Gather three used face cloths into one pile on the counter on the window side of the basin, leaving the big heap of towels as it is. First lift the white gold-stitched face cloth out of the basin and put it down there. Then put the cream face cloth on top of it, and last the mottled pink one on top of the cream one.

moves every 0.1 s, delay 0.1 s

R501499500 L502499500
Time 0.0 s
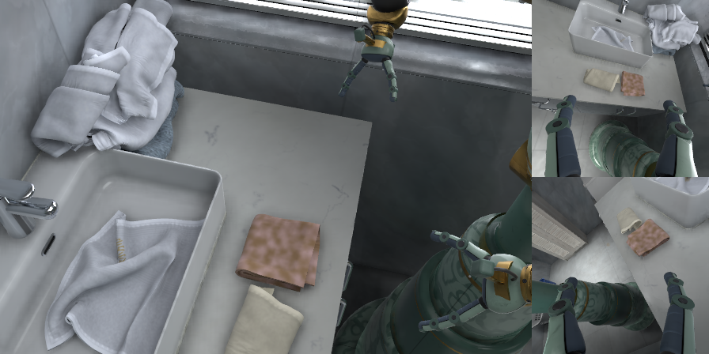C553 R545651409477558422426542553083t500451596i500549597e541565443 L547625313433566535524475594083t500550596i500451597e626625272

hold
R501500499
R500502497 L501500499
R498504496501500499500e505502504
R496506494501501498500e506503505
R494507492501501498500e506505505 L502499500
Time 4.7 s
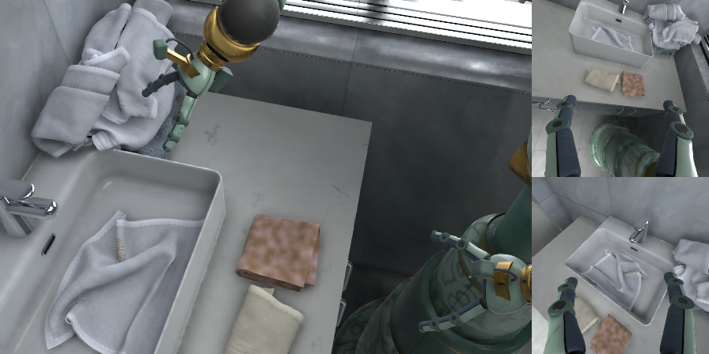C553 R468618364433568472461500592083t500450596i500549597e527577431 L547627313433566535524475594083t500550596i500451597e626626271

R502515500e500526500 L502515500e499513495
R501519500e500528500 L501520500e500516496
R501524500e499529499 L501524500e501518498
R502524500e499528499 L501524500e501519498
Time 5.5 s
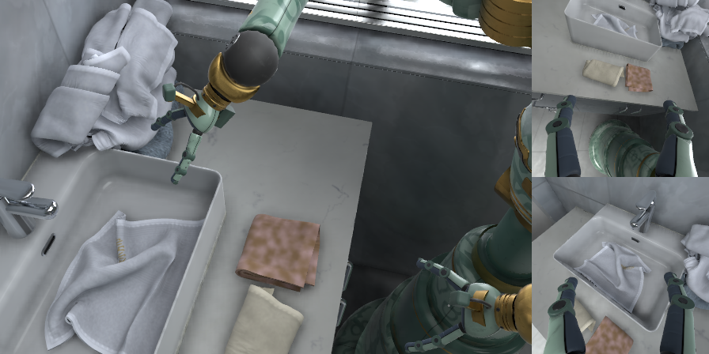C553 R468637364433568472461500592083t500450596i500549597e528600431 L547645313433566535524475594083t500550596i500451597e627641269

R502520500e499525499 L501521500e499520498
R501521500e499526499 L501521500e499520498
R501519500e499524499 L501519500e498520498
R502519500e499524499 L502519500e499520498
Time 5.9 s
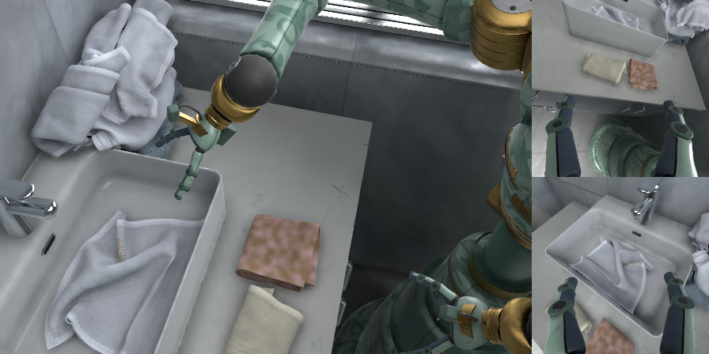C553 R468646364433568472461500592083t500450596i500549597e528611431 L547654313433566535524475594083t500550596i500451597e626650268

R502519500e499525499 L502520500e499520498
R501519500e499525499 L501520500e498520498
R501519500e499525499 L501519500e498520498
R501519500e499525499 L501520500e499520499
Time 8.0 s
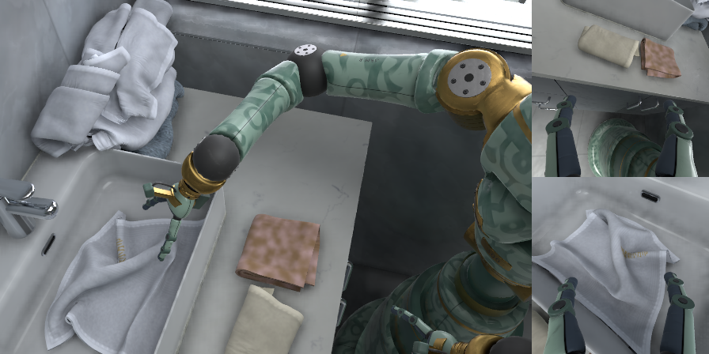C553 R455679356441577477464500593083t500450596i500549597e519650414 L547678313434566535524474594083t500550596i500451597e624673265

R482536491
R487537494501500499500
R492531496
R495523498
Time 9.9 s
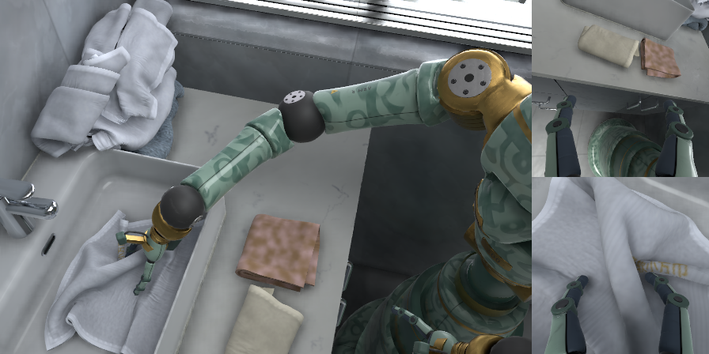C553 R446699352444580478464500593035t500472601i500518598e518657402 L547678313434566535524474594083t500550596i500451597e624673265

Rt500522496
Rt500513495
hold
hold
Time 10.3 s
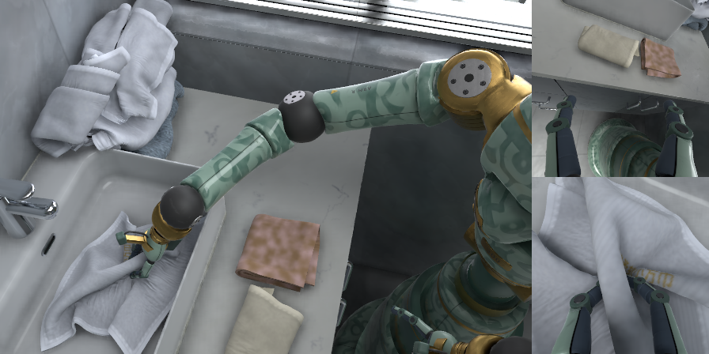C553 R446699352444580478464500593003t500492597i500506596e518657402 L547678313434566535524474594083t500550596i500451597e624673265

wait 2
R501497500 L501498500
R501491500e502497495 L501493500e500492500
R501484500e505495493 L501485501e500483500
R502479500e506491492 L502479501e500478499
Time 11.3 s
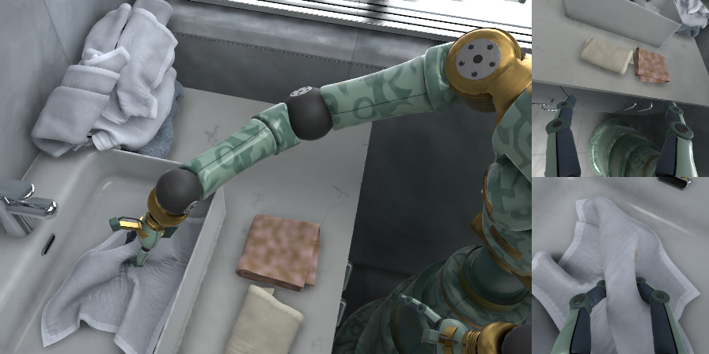C553 R446686352444580478464500593003t500493597i500506596e521650399 L547665313434566535524474594083t500550596i500451597e624660265

R502480501e504485493 L501481500e500479500
R502479500e503484493 L501480501e500479500
R501480500e503483493 L501480501e500479501
R501480500e503483492 L501480500e500479500
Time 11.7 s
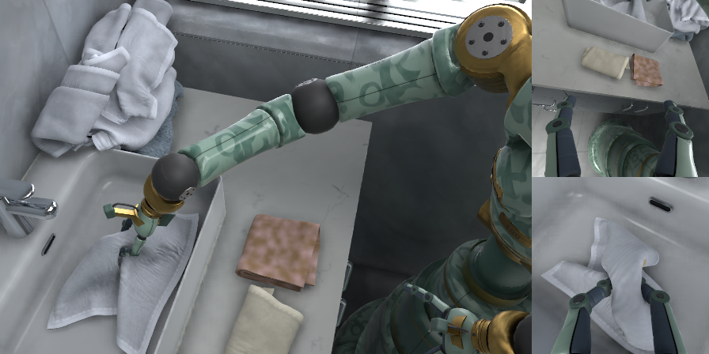C553 R446676352444580478464500593003t500493597i500506596e523643397 L547656313434566535524474594083t500550596i500451597e624650265

R501480500e503484492 L501481500e500479500
R502479500e504485491 L501480500e500479500
R502480501e504485490 L501481500e500479501
R501485501e505485489 L501485500e502480501
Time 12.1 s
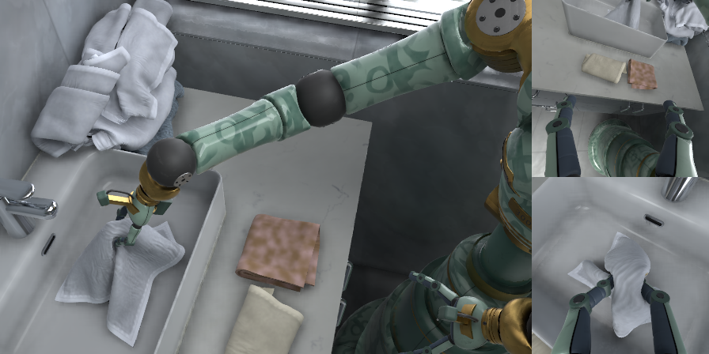C553 R446669352444580478464500593003t500493597i500506596e525637394 L547648313434566535524474594083t500550596i500451597e625641265

R501492500e504492489 L501492501e502487501
R502498500e502499492
hold
hold
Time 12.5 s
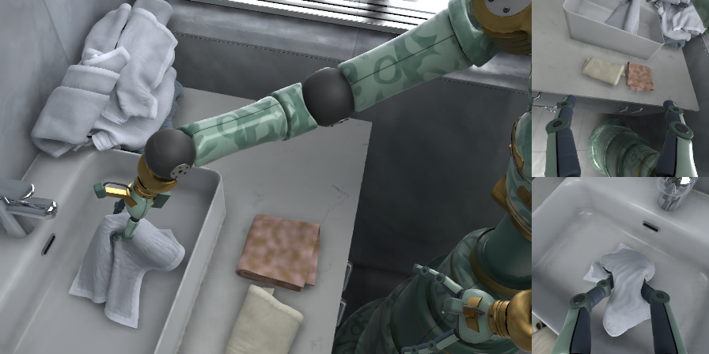C553 R446667352444580479464500593003t500493597i500506596e526635391 L547646313434566535524474594083t500550596i500451597e625638265

hold
hold
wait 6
R501496501
R503483503499501502500
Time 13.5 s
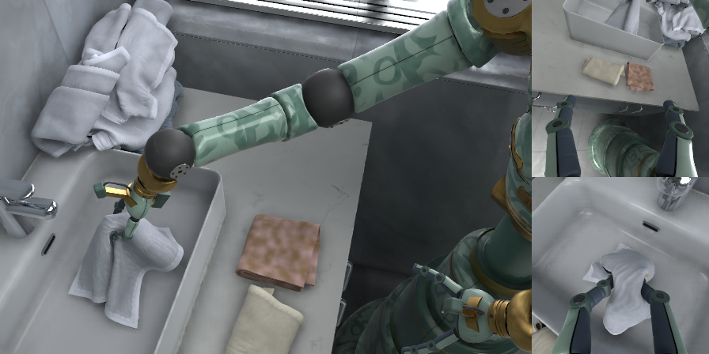C553 R446666352444580479464500593003t500493597i500506596e526635391 L547645313434566535524474594083t500550596i500451597e625638265

R505468505499502503500
R507457507499503504500
R508451508498503504500
R511451512498503505500
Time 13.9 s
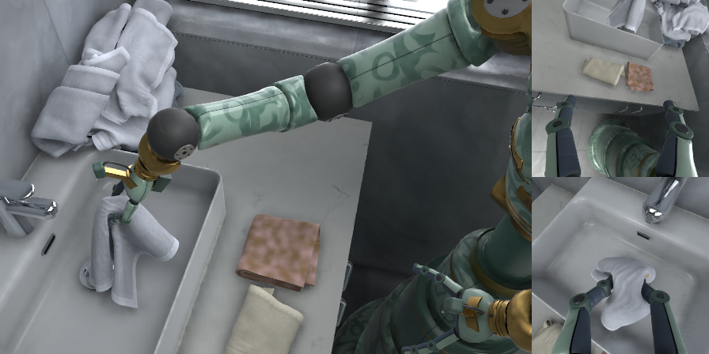C553 R448652354439577479467500595003t500493597i500506596e526634396 L547645313434566535524474594083t500550596i500451597e625638265

R514454518499504505500
R519462526499505504500e502496525
R523471533499505504500
R526482539499505503500
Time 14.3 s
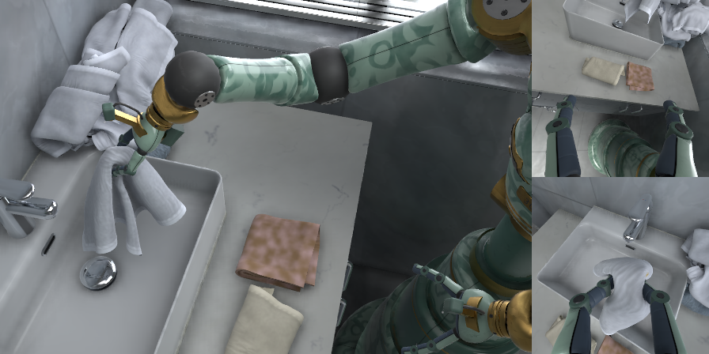C553 R456632365432572482474500597003t500493597i500506596e528633407 L547645313434566535524473593083t500550596i500451597e625638265

R528491542499506503500
R529498543499506503500
R528502543500506502500
R528506543500506501500
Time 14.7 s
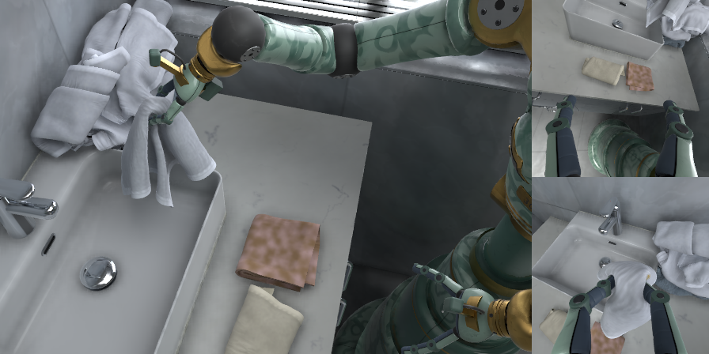C553 R466631382429569487482500598003t500493597i500506596e539636423 L547645313434566535524474594083t500550596i500451597e625638265

R527511541500506501500
R525517539500506502500
R524524538500506501500
R522531534500505500500
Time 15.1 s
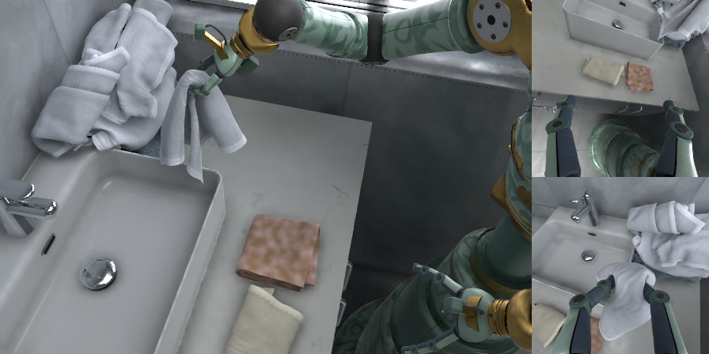C553 R477637399426567493491500600003t500493597i500506596e556642432 L547645313434566535524474594083t500550596i500451597e625638265

R519536530500505501500
R517539526500505501500e541511500
R518541523500504500500
R519542521500504500500
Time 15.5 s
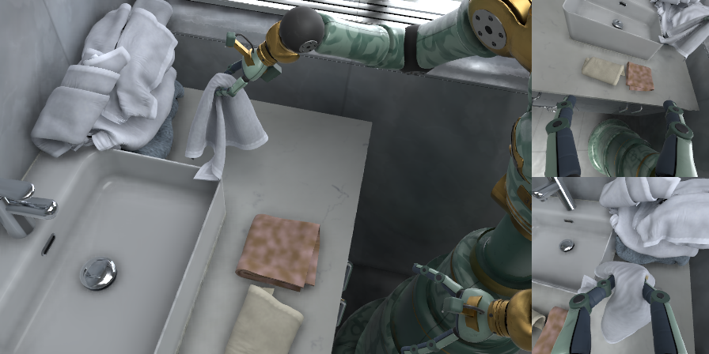C553 R486655413426567499499500600003t500493597i500506596e575647432 L547645313434566535524474594083t500550596i500451597e625638265

R520543519500504500500
R522544515500503500500
R523544512500503500500e530503492
R524543510e527502492
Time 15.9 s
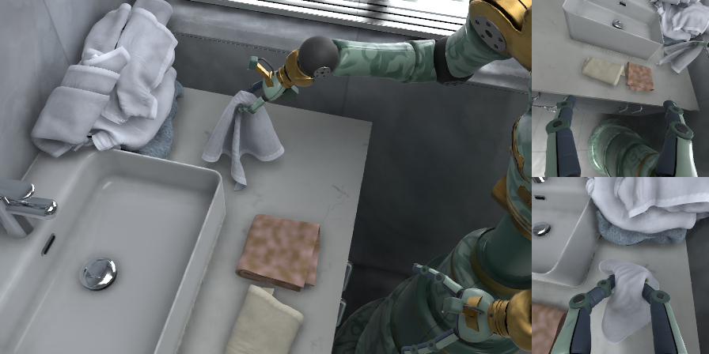C553 R495675421426567503504500600003t500493597i500506596e590650428 L547645313434566535524474594083t500550596i500451597e625638265

R525543509500502500500e525502489
R525542507
R523539507500502500500
R519532506
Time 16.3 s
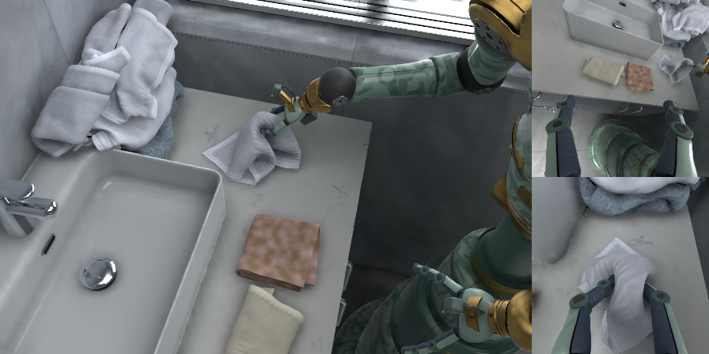C553 R505691424426567504506500600003t500493597i500506596e599651423 L547645313434566535524474594083t500550596i500451597e625638265

R514523504
R508512502
R503503501
hold
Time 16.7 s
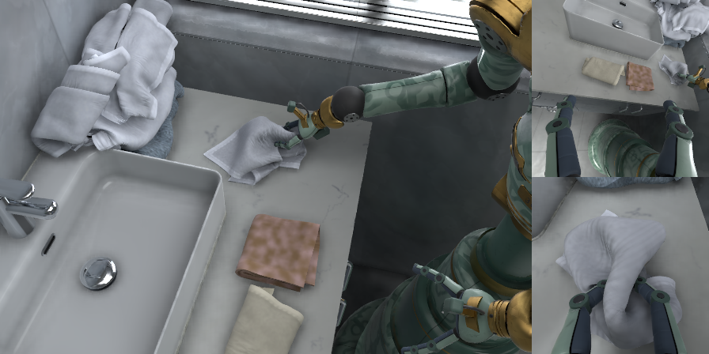C553 R509700425426567505507500600003t500493597i500506596e601651422 L547645313434566535524473594083t500550596i500451597e625638265

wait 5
Rt500502499i500499500
Rt500485500i500514501
Rt500476501i500527501
Rt500469501i500539500
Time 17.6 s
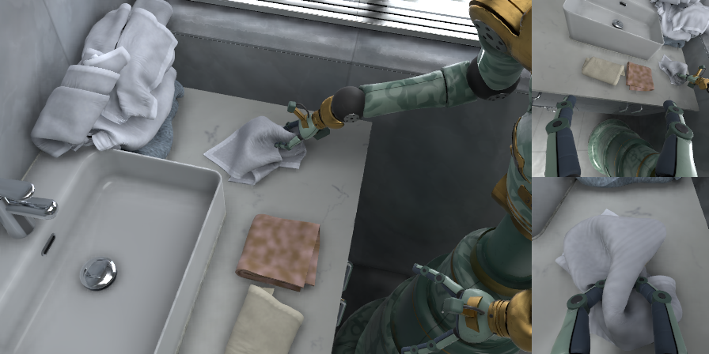C553 R509700425426567505507500600023t500482597i500516597e601651422 L547645313434566535524474594083t500550596i500451597e625638265

Rt500477500i500535498
Rt500484499i500526496
Rt500487498i500516495
Rt500489498
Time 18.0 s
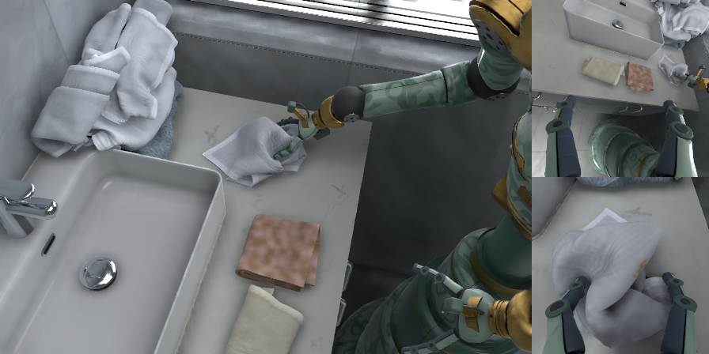C553 R509700425426567505507500600083t500455597i500553595e601651422 L547645313434566535524474594083t500550596i500451597e625638265

Rt500490497i500505498
Rt500490496
hold
hold
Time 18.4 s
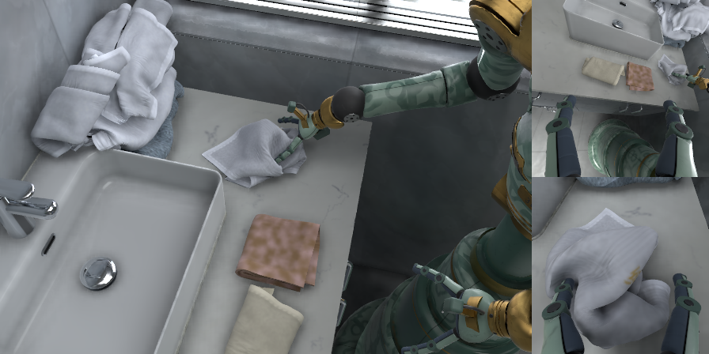C553 R509700425426567505507500600083t500445594i500556593e601651422 L547645313434566535524474594083t500550596i500451597e625638265

hold
hold
R504488500
R508476499
R510467492500497500500
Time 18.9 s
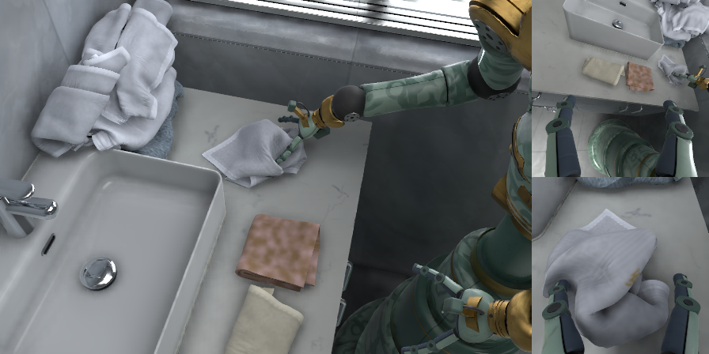C553 R511695425426567505507500600083t500443593i500556593e604650422 L547645313434566535524474594083t500550596i500451597e625638265

R509465482500494500500
R504475468500489500500e504493508
R499487457500484500500
R496494453500482500500
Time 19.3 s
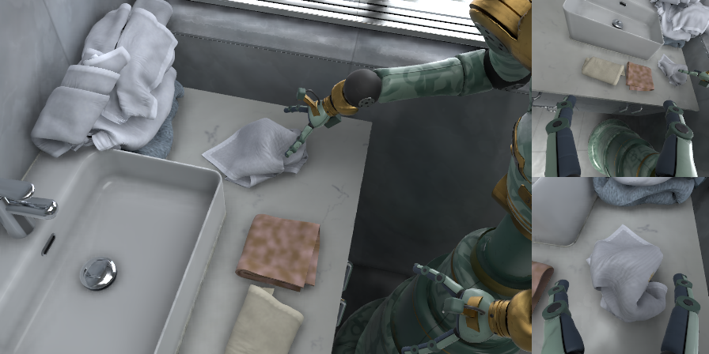C553 R513685414426567496494500600083t500443593i500556593e606647425 L547645313434566535524474594083t500550596i500451597e625638265

R495496453500483500500
R495498453500483500500
R495499452500482500500
R495499452500482500500
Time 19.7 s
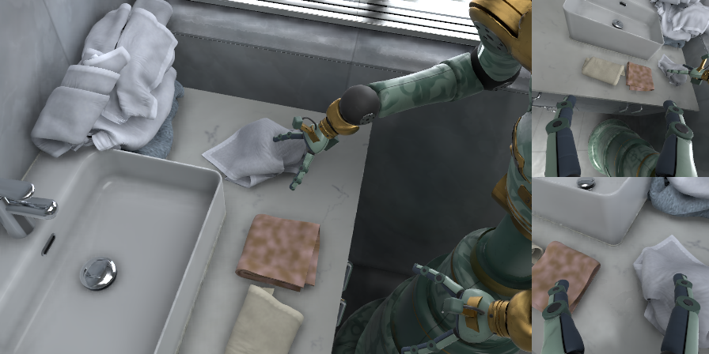C553 R510683390431567474465499594083t500443593i500556593e598650425 L547645313434566535524474594083t500550596i500451597e625638265

R495500453500483499500e471508499
R495502453500483499500
R495504453500482500500
R495504453500482500500
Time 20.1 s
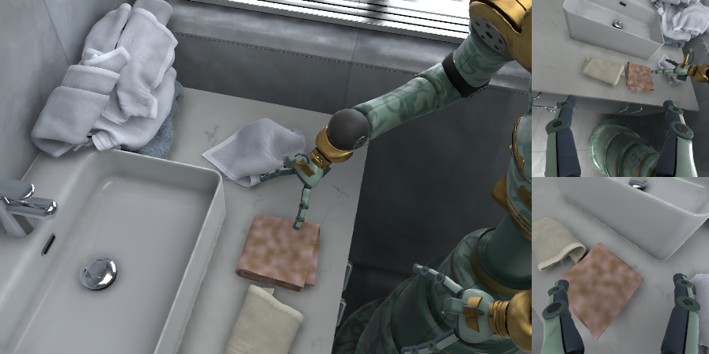C553 R507684369440568457442500581083t500443593i500556593e585654423 L547645313434566535524474594083t500550596i500451597e625638265

R495504453500483500500
R495505452500483500500
R495506452500482500500
R495507453500482500500
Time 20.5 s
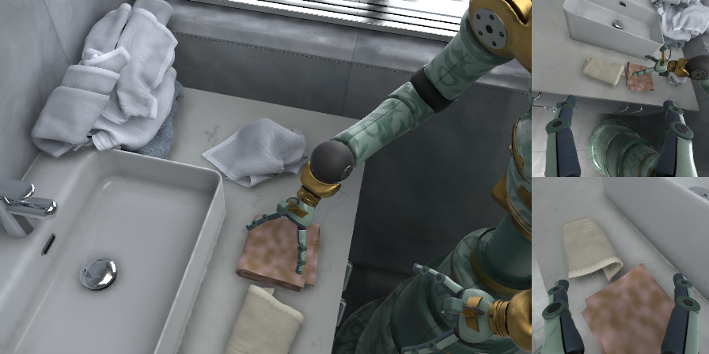C553 R505687350452568445425499566083t500443593i500556593e570657415 L547645313434566535524474594083t500550596i500451597e625638265

R495507455500483499500
R496506460500486499500
R496504468500489500500
R498502482499493500500
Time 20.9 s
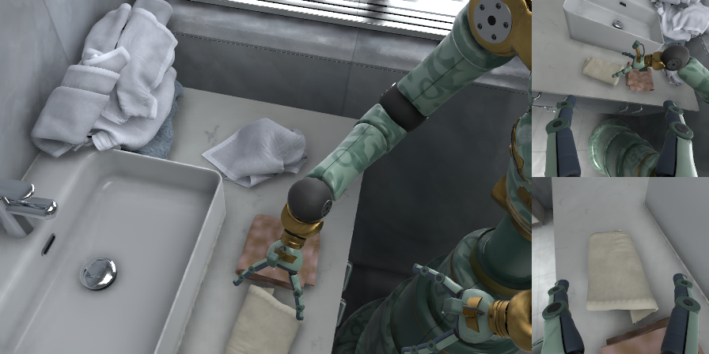C553 R503690331466569436411500546083t500443593i500556593e558657405 L547645313434566535524474594083t500550596i500451597e625638265

hold
hold
hold
R501499501
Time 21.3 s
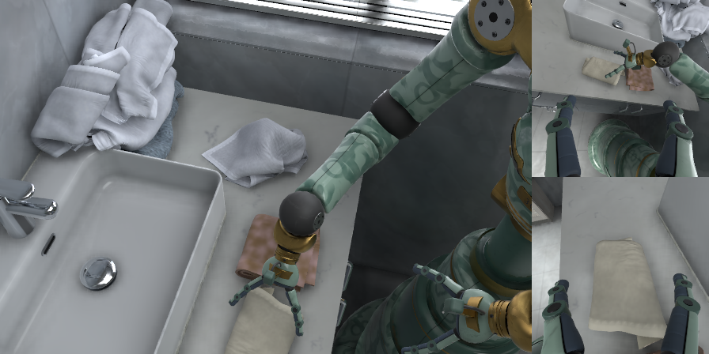C553 R503690328469568434409500542083t500443593i500556593e557657404 L547645313434566535524474594083t500550596i500451597e625638265

hold
R500506499
R499517496500499500500
R498525494500498500500
R497527494500498501500
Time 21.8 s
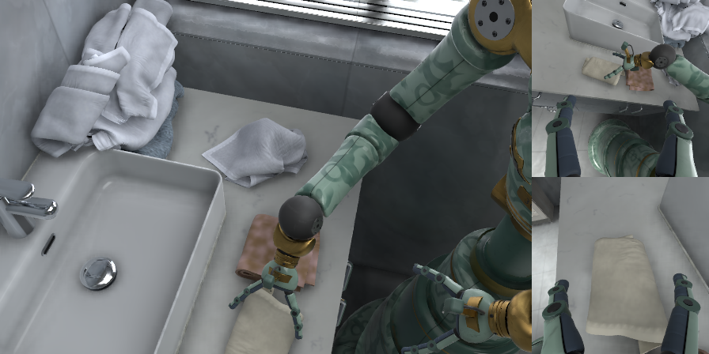C553 R502697326470568433409501541083t500443593i500556593e557657401 L547645313434566535524474594083t500550596i500451597e625638265

R498525494
R498519496500499500500
R499512498
R500505499
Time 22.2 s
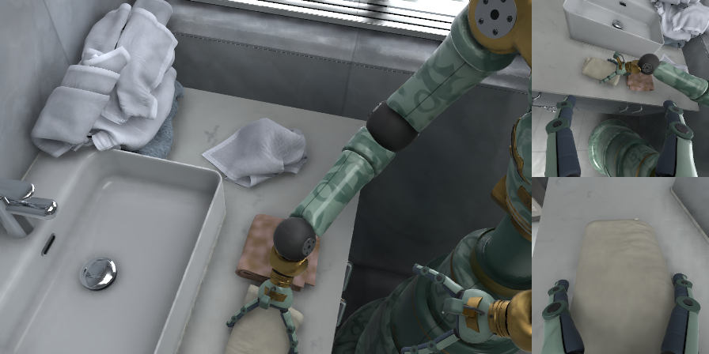C553 R501706324471568433408500540083t500443593i500556593e555657397 L547645313434566535524473594083t500550596i500451597e625638265

hold
hold
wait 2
Rt500509504i500492504
Ri500482504
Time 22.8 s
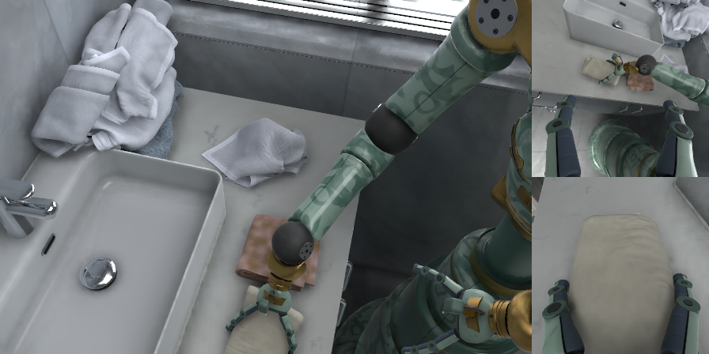C553 R501706324471568433408500540083t500445593i500556594e555657396 L547645313434566535524473594083t500550596i500451597e625638265

Rt500517506i500473505
Rt500514504i500474502
Rt500512503i500479499
Rt500509501
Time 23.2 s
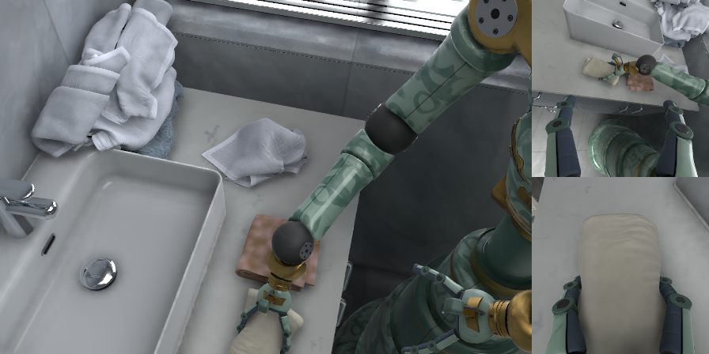C553 R501706324471568433408500540053t500462599i500526598e555657396 L547645313434566535524474594083t500550596i500451597e625638265

Rt500509500
Rt500510499
Rt500512498
Rt500514496
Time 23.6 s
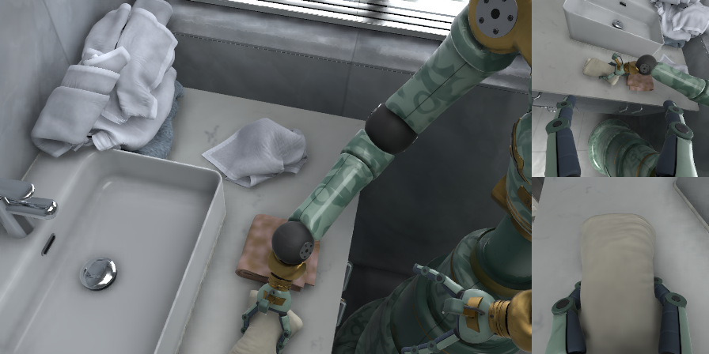C553 R501706324471568433408500540040t500471599i500522597e555657396 L547645313434566535524473594083t500550596i500451597e625638265

Rt500514495
Rt500507497
Rt500500499
Rt500497502
Rt500497502
hold
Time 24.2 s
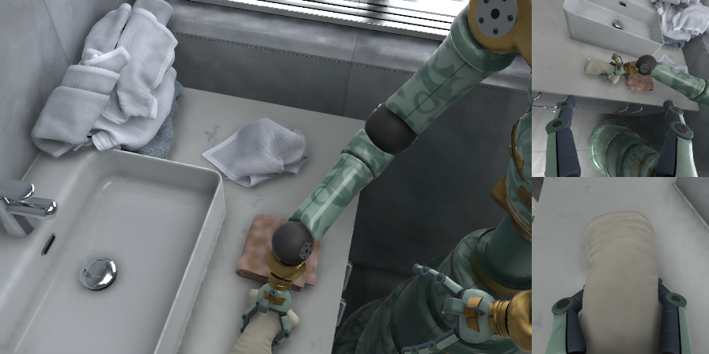C553 R501706324471568433408500540032t500479597i500522597e555657396 L547645313434566535524473594083t500550596i500451597e625638265

hold
R501493502
R501486503
R502479503
R502472504
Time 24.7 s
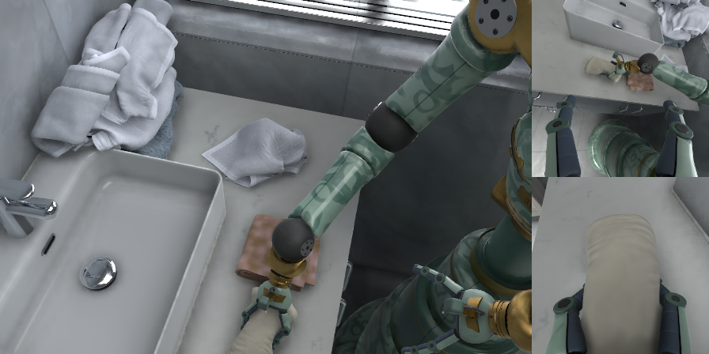C553 R501702324471568433408500540032t500479597i500522597e555657399 L547645313434566535524473594083t500550596i500451597e625638265

R502465505e497496513
R502461505
R502463505
R503470504
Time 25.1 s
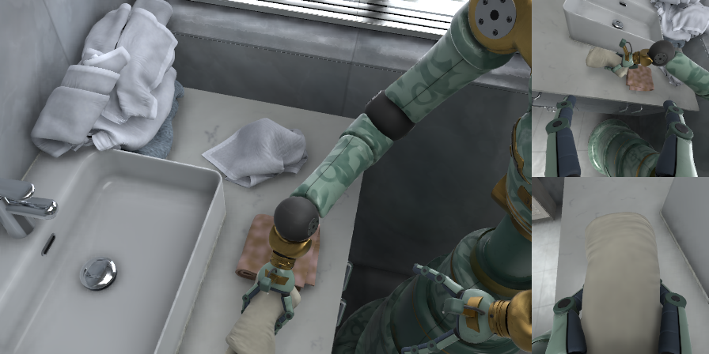C553 R501687326471568433408500540032t500479597i500522597e554656404 L547645313434566535524474594083t500550596i500451597e625638265

R502482502
hold
hold
hold
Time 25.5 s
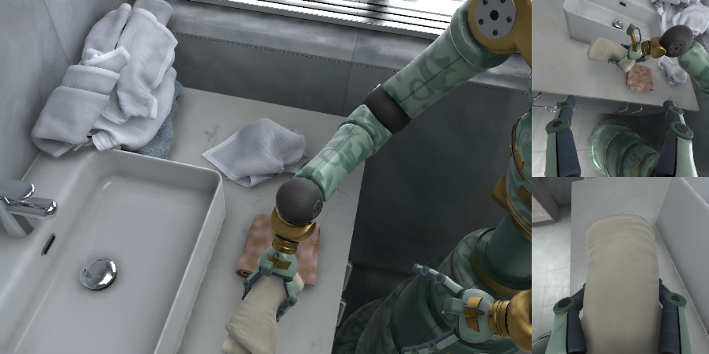C553 R502681327471568433408500540032t500479597i500522597e554655405 L547645313434566535524473594083t500550596i500451597e625638265

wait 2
R501495517500505500500
R501491535500510500500
R501489546500513500500
R501488550500515500500
